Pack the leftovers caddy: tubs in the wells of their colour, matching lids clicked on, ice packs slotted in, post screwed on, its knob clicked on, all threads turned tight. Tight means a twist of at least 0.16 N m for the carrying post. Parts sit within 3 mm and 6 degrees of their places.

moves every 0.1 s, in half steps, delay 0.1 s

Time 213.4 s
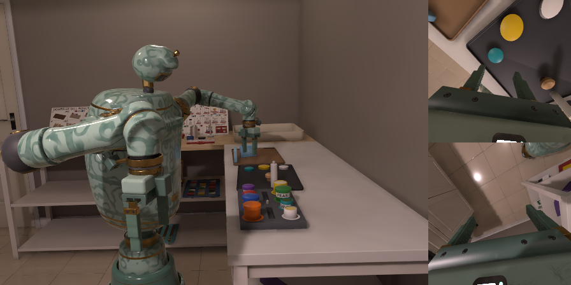C511 R465582415500600500527500596110e397540436 L539607689499600499561500421061e472530702

L498556507
L499530498
L500512497
hold
hold
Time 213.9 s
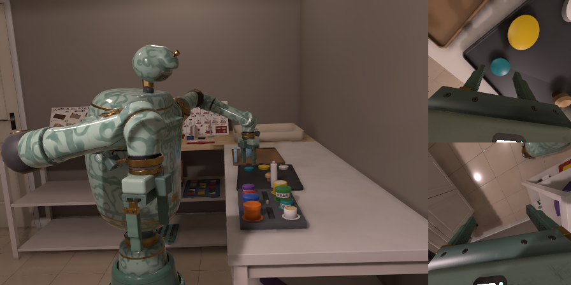C511 R465582415500600500527500596110e397540436 L539617691500600500561500421061e474533702

hold
hold
L499518498
L500536497
L499536498
L500526500
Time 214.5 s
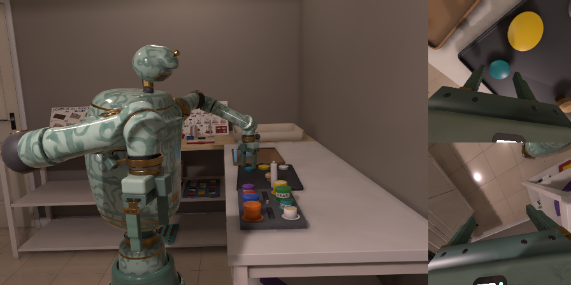C511 R465582415500600500527500596110e397540436 L539623690500600500561500421061e476535702

L498514501
hold
hold
L500498500500500500460
L500498500500500500460
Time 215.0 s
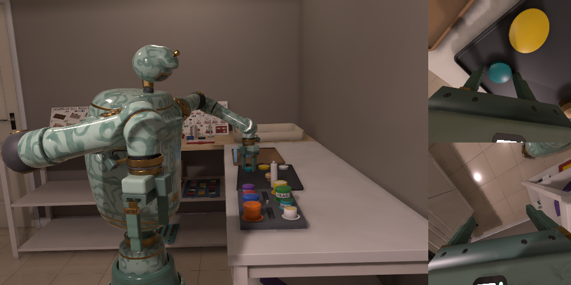C511 R465582415500600500527500596110e397540436 L539624690500600500561500421047e477535702

L500500500500500500460
L500500500500500500490
L500496500500500500490
L500480500500500500490
L500464500
L500456500
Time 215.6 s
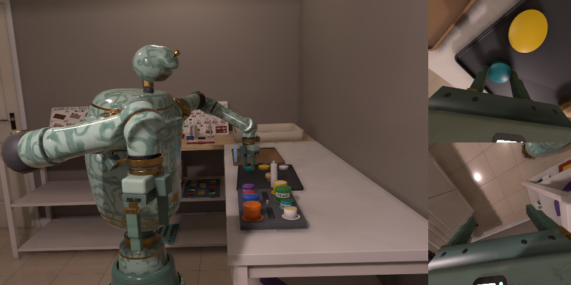C511 R465582415500600500527500596110e397540436 L539622690500600500561500421046e475534702

L500460500
L499476498
L498490501
hold
L500500500
